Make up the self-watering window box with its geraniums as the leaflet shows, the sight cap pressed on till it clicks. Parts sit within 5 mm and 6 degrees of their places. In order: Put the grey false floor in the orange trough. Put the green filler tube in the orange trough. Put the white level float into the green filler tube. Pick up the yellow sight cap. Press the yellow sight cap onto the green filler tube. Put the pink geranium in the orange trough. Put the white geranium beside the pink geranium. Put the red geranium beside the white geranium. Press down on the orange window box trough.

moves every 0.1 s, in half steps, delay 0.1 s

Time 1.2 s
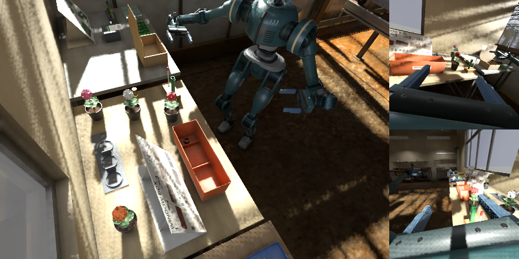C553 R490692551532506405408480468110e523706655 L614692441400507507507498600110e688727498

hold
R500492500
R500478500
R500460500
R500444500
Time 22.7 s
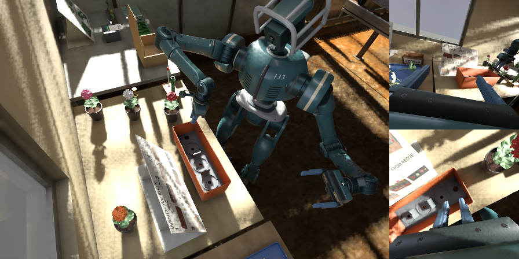C553 R507714428479598499493500600024e475644488 L605692329400507498498498600110e674727393

B492512423
B492512421
B492512419
B492512421
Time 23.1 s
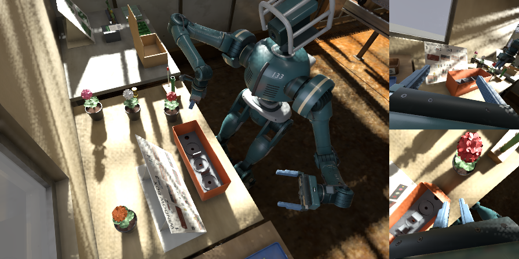C553 R506714448479598503514500599024e486644511 L581692331402507519519498598110e664727381

B492512421
B493512423
B493511427
B493511430
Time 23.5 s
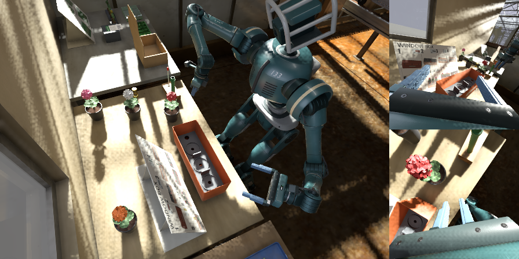C553 R510714471481598508538500593024e505644537 L555692339409507542542498591110e647727368

B493510435
B494509441
B495508448
B496507455
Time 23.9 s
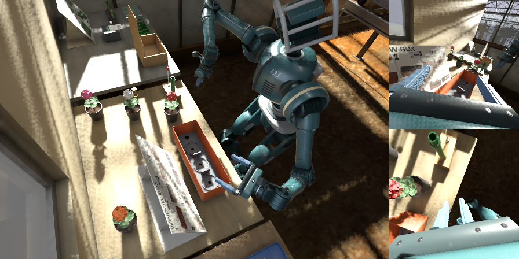C553 R517714488482598512555500583024e527644555 L535692351419507559559499581110e630727360

B496505461
B496504469
R500500500 B497503478
B499502486
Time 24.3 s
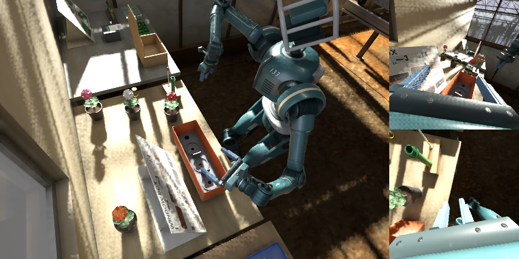C553 R523714498484598513564500577024e541644563 L526692359426507567567499574110e620727357

hold
hold
hold
hold
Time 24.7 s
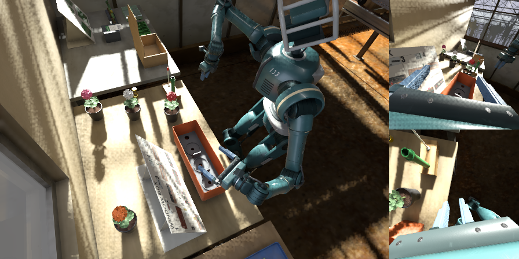C553 R523714499484598514565500576024e543644564 L524692360427507568569499573110e618727357

hold
hold
R500510500e500510500 L500510500e500510500
R500526500e500526500 L500526500e500526500
R500540500e500540500 L500540500e500538500
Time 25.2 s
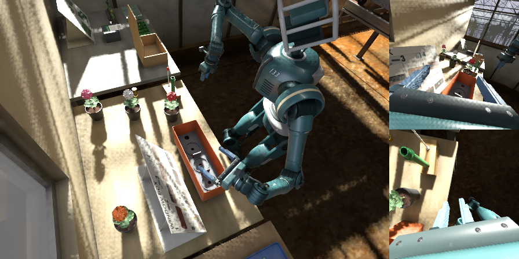C553 R523717499484598514565500576024e543647564 L524695360427507568569499573110e618730357

R500548500e498546500 L500548500e502544502
R500550500e498546500 L500550500e501544504
R500546500e498542500 L500546500e502542502
R500538500e500538500 L500538500e500540500
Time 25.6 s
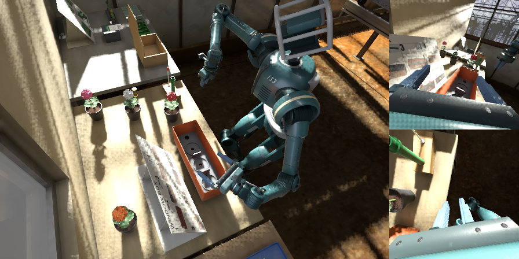C553 R523726499484598514565500576024e543654564 L524704360427507568569498573110e618737357

R500530500e502534500 L500530500e499536496
R500518500e504524501 L500518500e497526493
L500506500
hold
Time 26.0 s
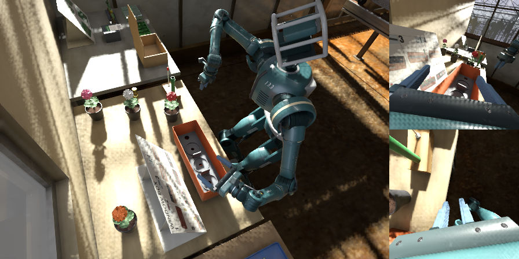C553 R523732499484598514565500576024e543662564 L524710360427507569569498573110e618745357

hold
hold
R498500500500500500526
R493500503502494502500
R487498504501488506500
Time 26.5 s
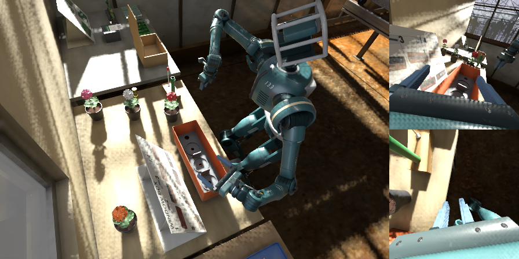C553 R523732499484598514565500576031e543662564 L524710360427507568569499573110e618745357

R479496506502484513500
R472496509501478514500
R467496512503472517500
R465494512503470519500
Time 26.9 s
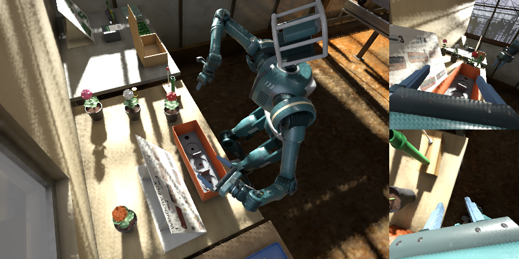C553 R519731500475596512555504584050e545662566 L524710360427507568569498573110e618745357

R464492510502470521500
R464492510502470521500
R463494512503470519500
R463494512503470519500
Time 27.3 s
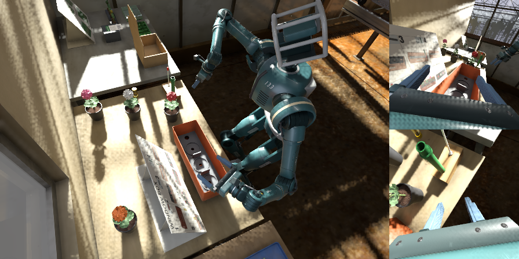C553 R510730503458591506533509594050e549664572 L524710360427507568569498573110e618745357

R464492510502470521500
R466492508502470521500e528510525
R466494508503470519500
R464492510503470519500
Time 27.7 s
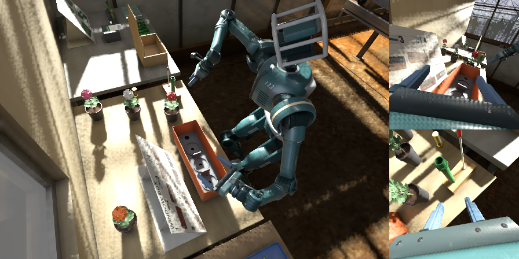C553 R501728505443582495506510599050e557668579 L524710360427507568569499573110e618745357

R466494510503468519500
R466492510502468521500
R466492510502470521500
R468492509503472519500
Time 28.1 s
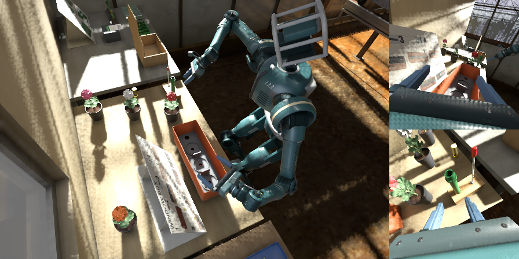C553 R494727507435574483483507598050e562672583 L524710360427507568569498573110e618745357

R470494507503472517500
R475494506501476514500
R483494505500484512500
R489496504501490508500
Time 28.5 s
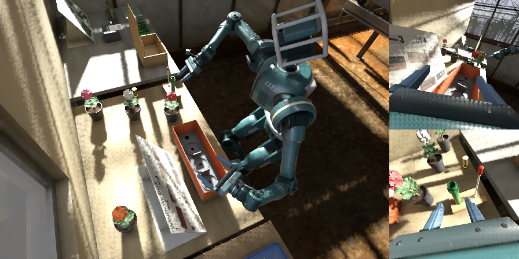C553 R488725509431566471463502593050e567675586 L524710360427507568569498573110e618745357

hold
R498500500500498500500
hold
hold
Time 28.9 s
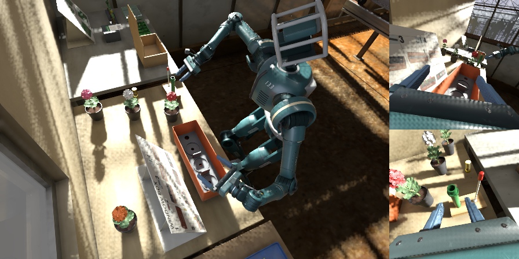C553 R486725509430564467458500591050e569676587 L524710360427507568569498573110e618745357

R491508496
R481518493
R472528487e467494482
R466532484500500502500e463494479
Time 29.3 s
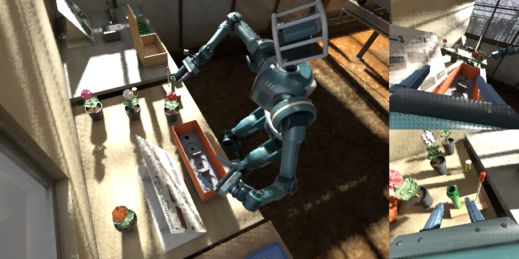C553 R484727508430564467458500591050e566675586 L524710360427507568569498573110e618745357

R470528487
R475522490
R483514493
R489510494
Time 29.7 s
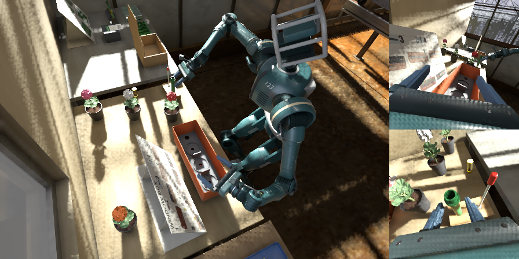C553 R478733505430563467458500591050e559675582 L524710360427507568569498573110e618745357

R492506499
hold
hold
R502500498500500500460
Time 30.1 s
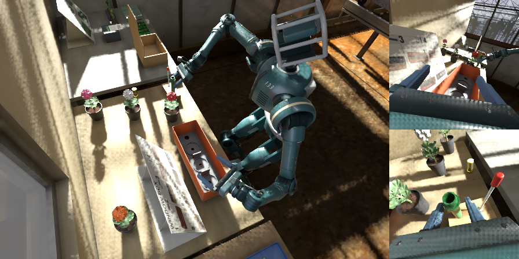C553 R476734505430563467458500591050e557675580 L524710360427507568569499573110e618745357

R500500500500500500460
R500500500500500500460
R500500500500500500462
hold
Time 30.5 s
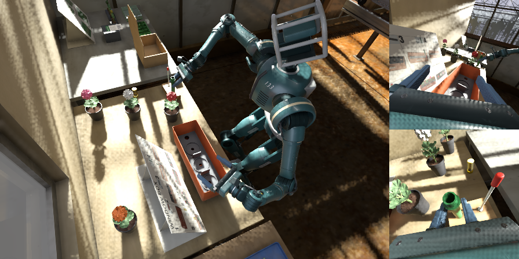C553 R476734505430563467458500591029e557676580 L524710360427507568569498573110e618745357

hold
hold
hold
R500484500
R500464500
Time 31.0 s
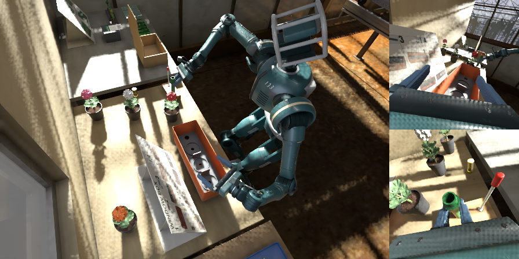C553 R476734505430563467458500591022e557675581 L524710360427507568569498573110e618745357

R502440498
R505426495e512464502
R516420480500502500500e505464497
R531422461500504500500e496466489
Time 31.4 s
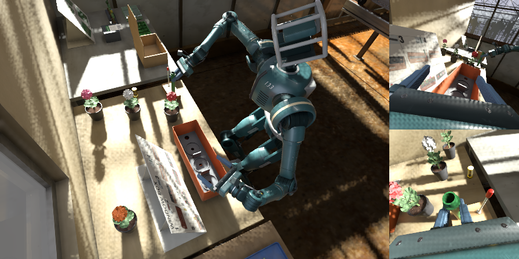C553 R477720504429563467458500591022e560669581 L524709360427507568569499573110e618745357

R545434443500506500500
R550448434500506500500
R553452430500506500500
R555452429500506500500e466450449
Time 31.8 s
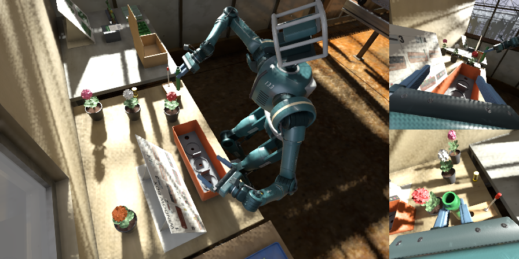C553 R487706491428563470462500592022e555661575 L524710360427507568569498573110e618745357

R552456426500506500500e464444439
R547460421500506500500e462442428
R537470415500508500500e458444415
R527480407500508500500e457450401
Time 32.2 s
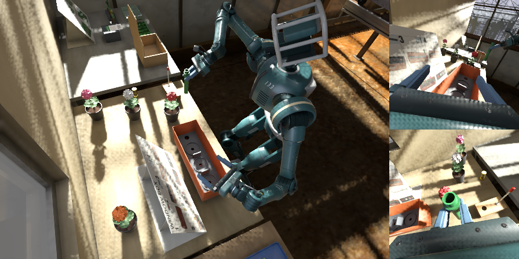C553 R498696474427563475467500594022e546648559 L524710360427507568569499573110e618745357

R513492403500506500500e456464391
R502502399500506500500e459478387
R494510399498506502500e465490386
R491514401498504502500e475498392
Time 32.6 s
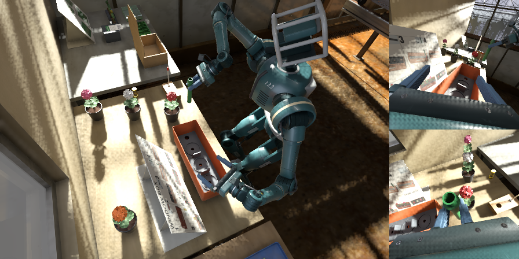C553 R501696452426564479472500596022e537642534 L524710360427507568569498573110e618745357

R491514401500504500500e481504391
R491516403500506500500e487512392
R491528415e490520405
R492542433500502502500
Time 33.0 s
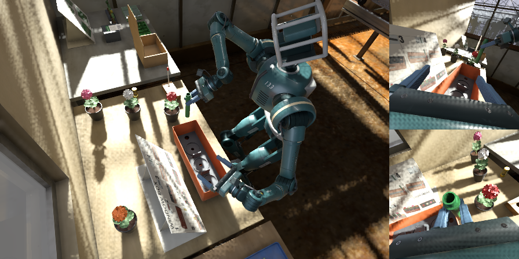C553 R499700430425563482477500597022e534645510 L524710360427507568569498573110e618745357

R493556458500502502500
R495566481
R497568495
R498564500
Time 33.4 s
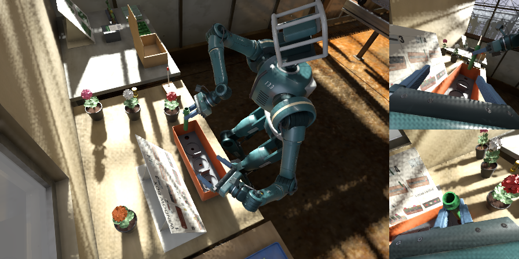C553 R498711422424563483478500598022e532651502 L524710360427507568569498573110e618745357

R500550500
R502532500e497512493
R502516500e501502496
R500506502
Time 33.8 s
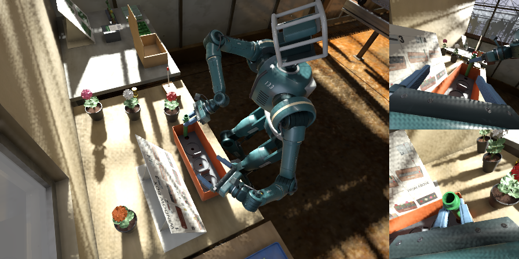C553 R498722422424563483478500598022e530656500 L524710360427507568569498573110e618745357

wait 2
R500500500
hold
R500502498
R507508495500500498500
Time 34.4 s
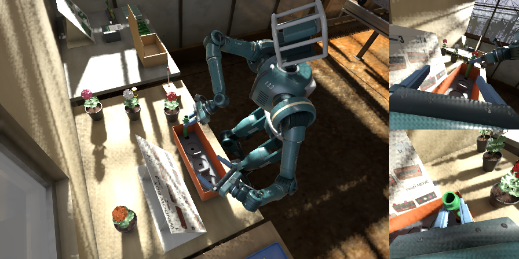C553 R498723422424563483478500598022e530657500 L524710360427507568569499573110e618745357

R513516494
R511516496
R504514499
R500514500
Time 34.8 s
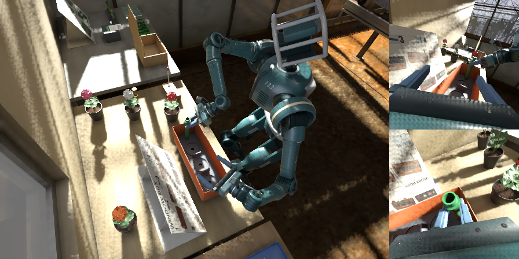C553 R500726421425564483478500598022e530658498 L524710360427507568569498573110e618745357

R498516500
R498516500
R498516500
R500510500
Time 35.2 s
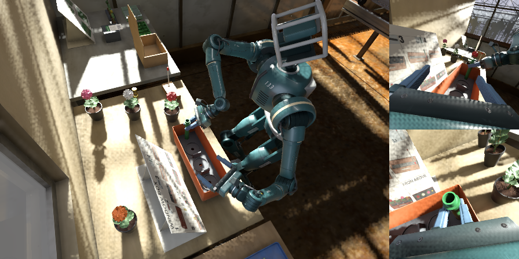C553 R500730421425564483478500598022e530661497 L524710360427507568569498573110e618745357

hold
R500500500
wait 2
R500504500
R500510500
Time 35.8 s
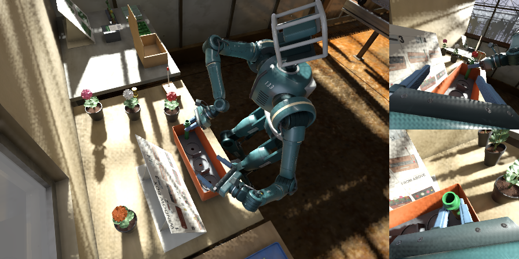C553 R500730421425564483478500598022e530661497 L524710360427507568569498573110e618745357

R500516500
R500524500
R500534500
R498540500499500496500
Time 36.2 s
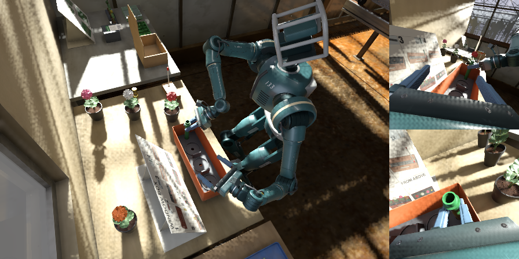C553 R500731421423562483478499598022e529662496 L525709360427507568569499573110e618745357

R496542501
R496542501
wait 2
R498534502
R498526502e500500500
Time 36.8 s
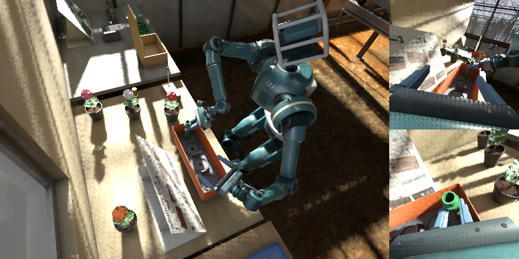C553 R500731421422561483478500598022e529662496 L525709360427506568569499573110e618745357

R500516502e500498502
R502506502
R502500500
R504494501
